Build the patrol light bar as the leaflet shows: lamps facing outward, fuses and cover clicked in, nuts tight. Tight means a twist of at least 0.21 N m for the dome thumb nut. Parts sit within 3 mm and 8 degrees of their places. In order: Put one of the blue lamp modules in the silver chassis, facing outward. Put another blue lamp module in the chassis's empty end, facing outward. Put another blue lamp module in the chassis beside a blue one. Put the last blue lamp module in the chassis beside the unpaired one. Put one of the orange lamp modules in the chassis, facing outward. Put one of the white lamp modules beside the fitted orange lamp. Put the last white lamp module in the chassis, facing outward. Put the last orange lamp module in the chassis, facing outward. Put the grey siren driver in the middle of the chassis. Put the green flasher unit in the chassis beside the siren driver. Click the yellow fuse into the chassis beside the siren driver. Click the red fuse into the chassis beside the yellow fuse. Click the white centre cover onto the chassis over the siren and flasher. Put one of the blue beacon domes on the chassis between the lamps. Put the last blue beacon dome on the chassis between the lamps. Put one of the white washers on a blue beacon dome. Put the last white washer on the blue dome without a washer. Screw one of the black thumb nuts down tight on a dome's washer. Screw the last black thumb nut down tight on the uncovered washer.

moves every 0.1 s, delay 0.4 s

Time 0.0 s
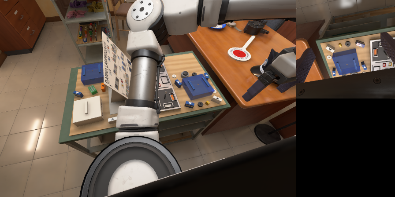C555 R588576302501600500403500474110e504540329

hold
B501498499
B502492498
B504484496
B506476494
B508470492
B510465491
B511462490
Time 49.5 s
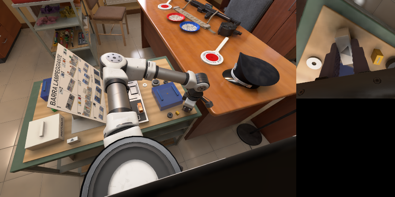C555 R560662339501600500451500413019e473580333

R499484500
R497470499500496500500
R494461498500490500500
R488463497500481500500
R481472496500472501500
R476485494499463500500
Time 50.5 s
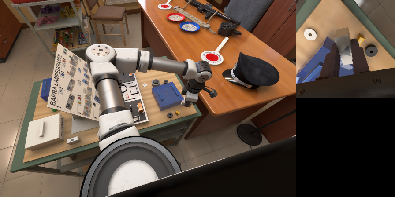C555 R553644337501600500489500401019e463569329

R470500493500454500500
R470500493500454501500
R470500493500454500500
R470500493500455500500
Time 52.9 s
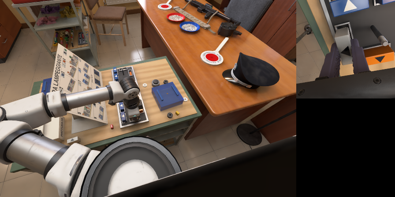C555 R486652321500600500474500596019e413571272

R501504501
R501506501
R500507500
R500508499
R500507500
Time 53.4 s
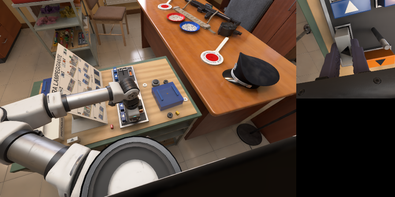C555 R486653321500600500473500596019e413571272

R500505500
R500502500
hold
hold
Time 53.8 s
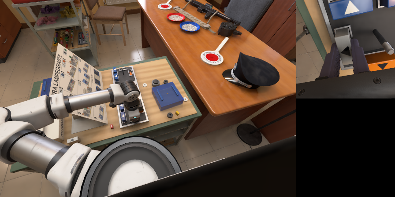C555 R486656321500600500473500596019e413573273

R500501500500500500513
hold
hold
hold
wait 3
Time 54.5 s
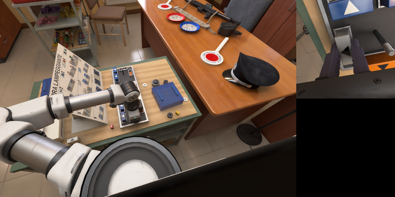C555 R486656321500600500474500596019e413573273

hold
R500493500500500500504
R500486500
R498482500
R496481499
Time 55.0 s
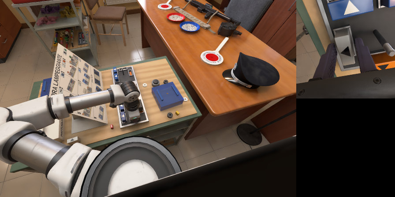C555 R486656321500600500474500596032e413573273

R489480497
R480479494500499500500
R468474492
R460469490500499500500
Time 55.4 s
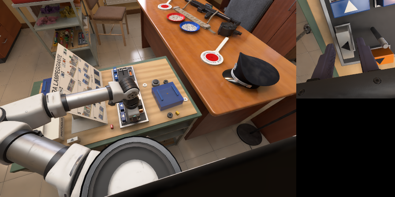C555 R485650321500600500474500596036e413569271

R456466489e498482443
R454466488e502486445
R453466488500499500500e506486448
R453465488e508488452
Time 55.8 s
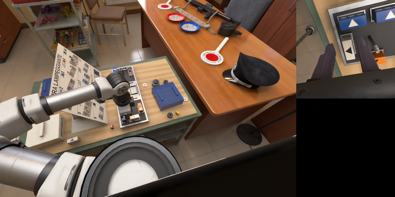C555 R473639318500600501473499596036e411562255

R454465488499499500500e509491459
R454465488e510491466
R453466489e509493469
R453466489500499501500
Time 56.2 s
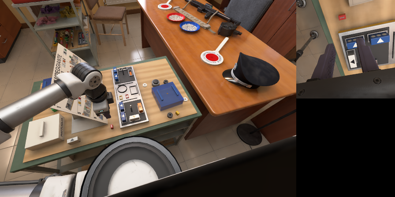C555 R454624313500600501472499596036e413556232

R454466488
R455466488
R458470489500499500500
R462476491
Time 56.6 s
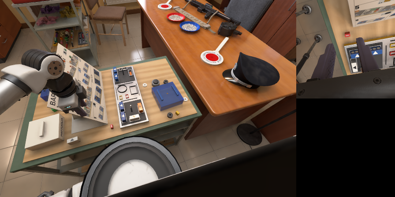C555 R435610308500600501471499596036e417553219

R469486492
R475496494
R480504495499499500500
R483510495
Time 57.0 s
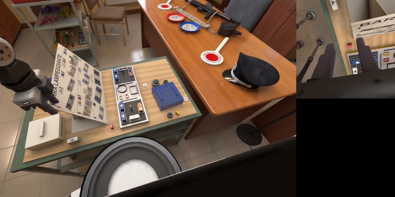C555 R417597303500600501470499595036e420550213

R481520494500499501500
R478529493e497520494
R480534492
R486534492
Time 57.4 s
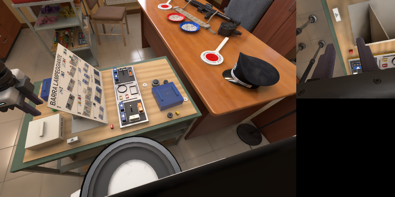C555 R408597301501600500469500595036e420551212

R493536492500499500500
R499538492
R505541492
R509543492500499501500
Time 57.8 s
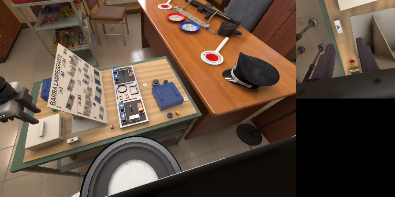C555 R401610298500600500468500595036e419559209

R514546493
R517547494500499500500
R518545496
R517541499500499500500
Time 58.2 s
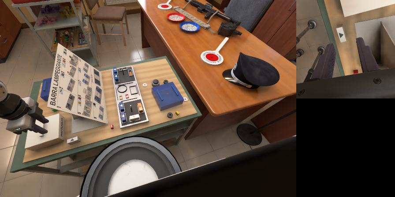C555 R402627294500600500467500594036e420567205

R513531500
R508520500e500513500
R504509500e501510498
Re501506498
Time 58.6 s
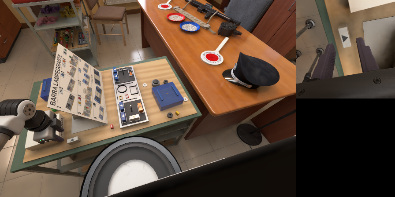C555 R409646293500600500466500594036e420576203

hold
hold
R500508500500499500500
R500516500
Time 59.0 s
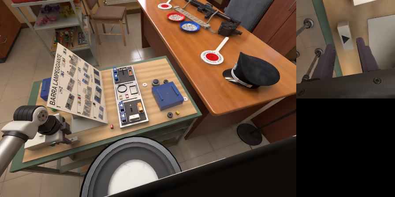C555 R411652293500600500465500594036e420580203

R500521500
R499520500500499500500
R500516500
R500511500500499500464
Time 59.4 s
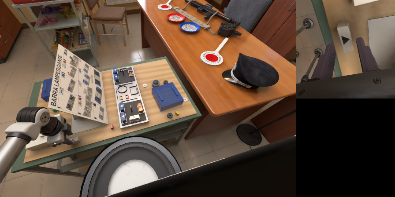C555 R411655293500600500465500594036e420581203

R500506500
R499504500
hold
hold
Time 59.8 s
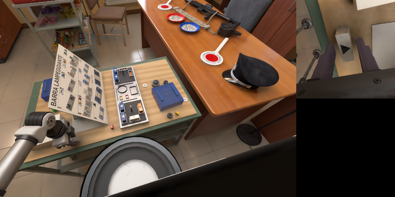C555 R411662293500600500464500593036e420585204

hold
R500497500
R499492500500501500500
R496486499500502500500
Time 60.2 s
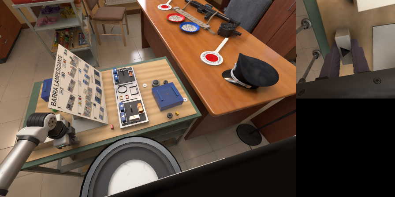C555 R411664293500600500463500593019e420586205

R493482497500503500500
R491476494499504501500
R490472492498505502500
R490471490497504503500
R490474490496502503500
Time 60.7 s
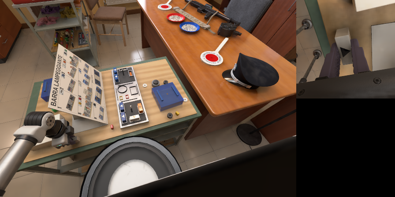C555 R410660292500600500465500594019e420583204

R490479495
R490483502498500501500
R486484511
R483482520
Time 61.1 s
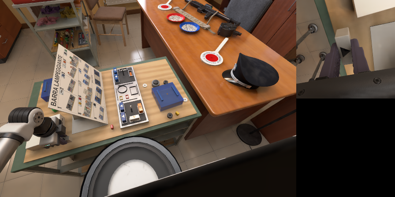C555 R406648289497600497471502596019e421575202

R478478530500501500500e487496528
R476475536e486494534
R476474539
R477472539501500500500
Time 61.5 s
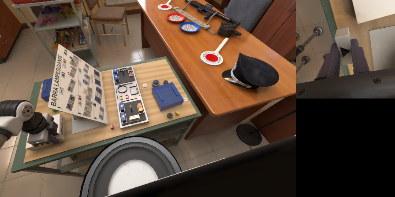C555 R400641291495600495471504596019e419571207

R482472537
R487471534
R493469533
R497466534501501500500
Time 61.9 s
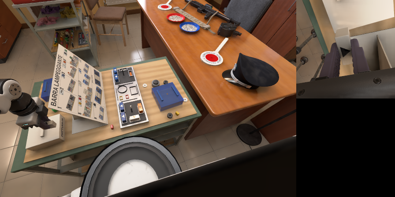C555 R391631306496600495472504596019e413567222

R499462536
R501460536
R504461533500501500500
R507466529
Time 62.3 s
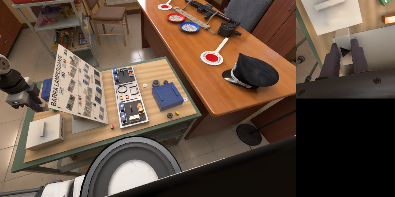C555 R386618320496600496472503596019e411562237

R512469524
R516472521501500500500
R519478521
R520484522
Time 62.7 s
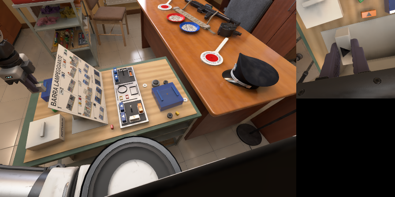C555 R387602334497600496473503596019e412554251

R520492522500501499500
R520497522
R521505524
R524512527501500500500
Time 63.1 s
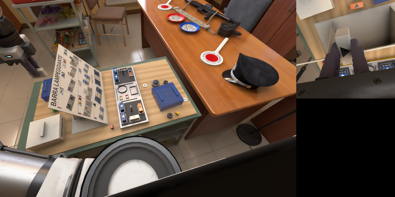C555 R394592343497600497474502596019e414549259

R528520531
R532525534501501500500
R534529537501501499500
R534530537
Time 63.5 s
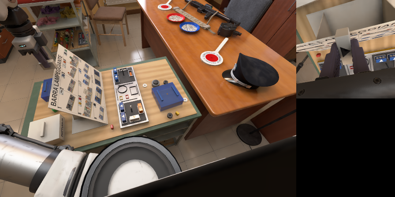C555 R403592353498600497474502597019e416550268

R534530538
R534530538501501500500
R534531538
R534532538
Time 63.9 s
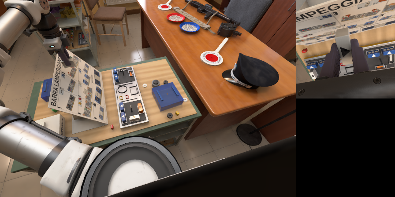C555 R416602368499600498475502597019e419555281

R535532538501500499500
R535531538
R534531537501501500500
R534531538501501500500
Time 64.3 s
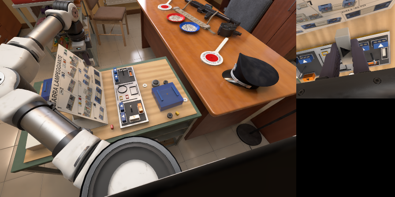C555 R430615383499600498476502597019e426562296

R532532536
R530531534
R524529528502500500500
R518528522
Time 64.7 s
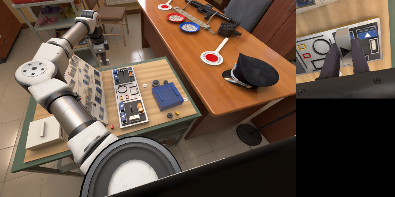C555 R444628399500600499477501597019e437569312

R512529518501499500500
R509529516501498500500
R505524512500497500500
R502515507
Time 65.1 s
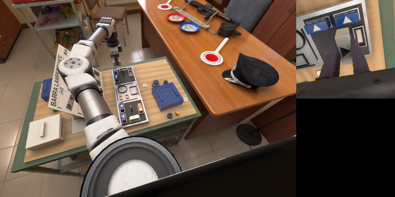C555 R456641412500600500477500597019e451577323

R501506504501499500500
R500502501
hold
hold
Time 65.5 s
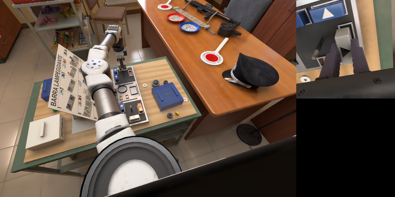C555 R459652418501600499474501596019e462583329

R500501500
R501503500499500500500
R501506500
R500507500
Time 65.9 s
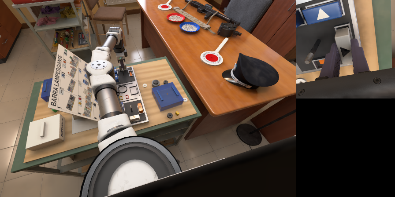C555 R459653418501600501473500596019e462584328

R499508500
R500507500
R500505501
hold
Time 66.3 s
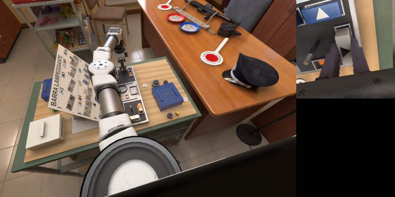C555 R459655418501600500473501596019e463585329

hold
R500501500500500500513
R500500500
hold
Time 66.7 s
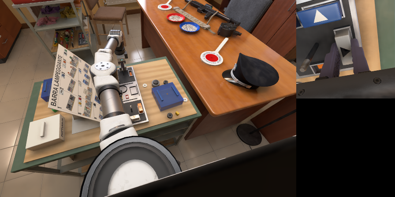C555 R459657419501600499473501596019e465586330

hold
hold
hold
hold
hold
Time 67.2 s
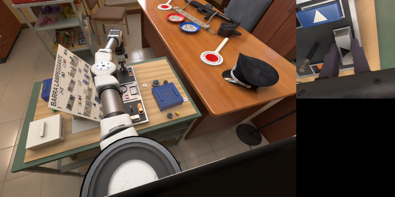C555 R459657418501600499473501596032e464586329

R500493500
R500483500
R500468500
R500457500500500500534
R497449498
R494447494
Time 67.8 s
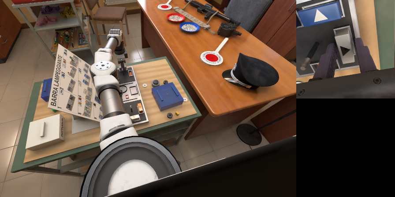C555 R459654419501600500473501596032e463584329

R484446486
R474446477
R461446466
R453447459
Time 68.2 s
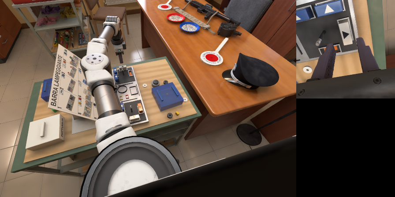C555 R458635418500600500473500596050e459574327

R449447455e458474458
R448449454500501499500e463478458
R448459454
R448472454
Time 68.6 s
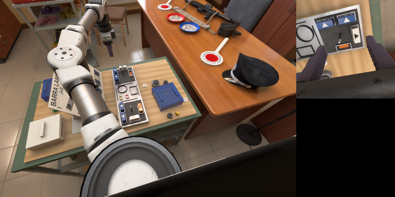C555 R443612405500600500473500596066e442561315

R448485454499501500500
R448495454
R448500454
R448501455
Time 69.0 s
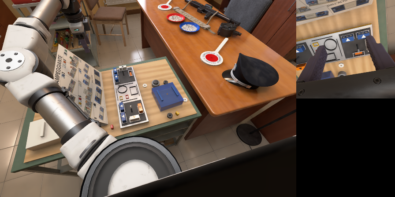C555 R422595386501600501474499597066e428553297

R449504455
R452511457500501500500
R459525463
R467538472
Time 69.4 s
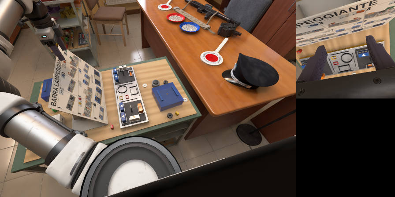C555 R401594367500600501475500597066e419553280

R480548483
R490552491
R497554497
R499554499
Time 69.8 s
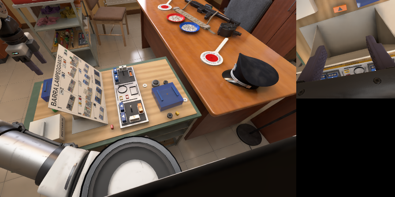C555 R383603351501600501476499597066e414558267

R500553501
R500553500
R501552500
R500548500
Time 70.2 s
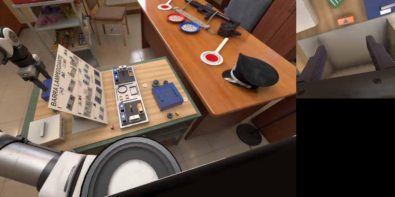C555 R381625349501600501476500597066e411568264

R500536500
R500523500
R500511500
R500504500
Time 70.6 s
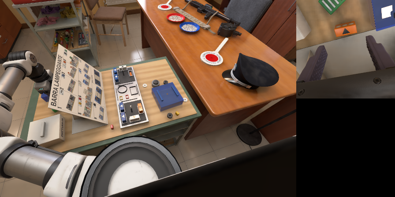C555 R381646349501600501476500597066e411579264

hold
hold
R500507500
R500515500
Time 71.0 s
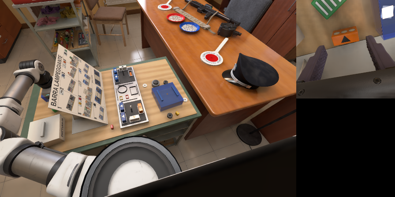C555 R381653349500600501476499597066e411582264

R501520500500501500500
R501520500
R500516500e502513500
R500510500500500500460e501509501
R500506500500500500460
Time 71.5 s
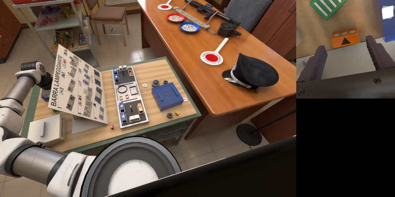C555 R381657349500600501476499597066e411584265

R500503500500500500460
R500501500500500500460
R500500500500500500460
R500500500500500500490
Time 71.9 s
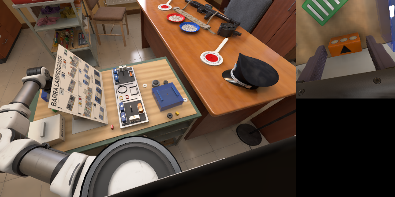C555 R381662349501600501476500597066e412588265

R500500500500500500490
R500500500500500500490
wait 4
R500493500
R500483500
R499468500
R500456499
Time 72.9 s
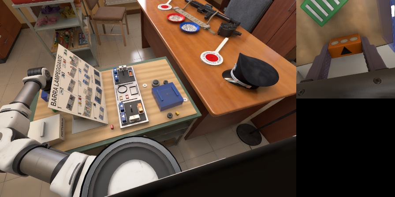C555 R381663349500600500476500597049e412588265

R500448500
R501446500
R500446500
R500445500
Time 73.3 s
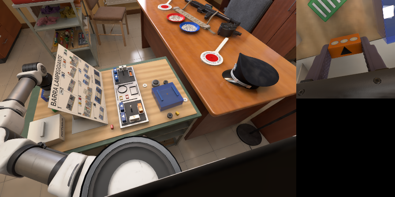C555 R381654349500600501477499597049e411584265

R500445500
R500446500
R501446501500501500500
R503446503500503500500
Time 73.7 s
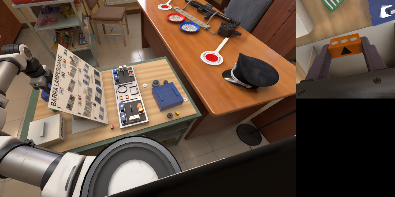C555 R381628349500600501477499597049e411570263

R511446507500510500500
R520449513500519500500
R531460520499530500500
R540472526499539500500
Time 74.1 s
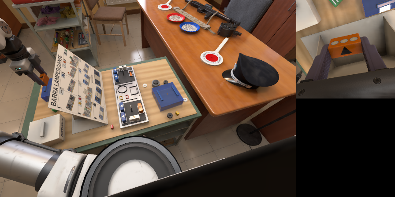C555 R382606349500600501478499598049e413559265

R545486530500544500500
R547495531500546499500
R548500531500546499500
R548500531500546500500
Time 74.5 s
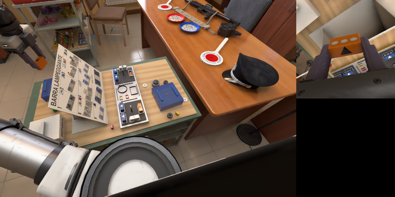C555 R393589357500600500518500598049e417551272

R549500531500547500500
R549502531500547500500
R548511532500546499500
R548522532500546499500
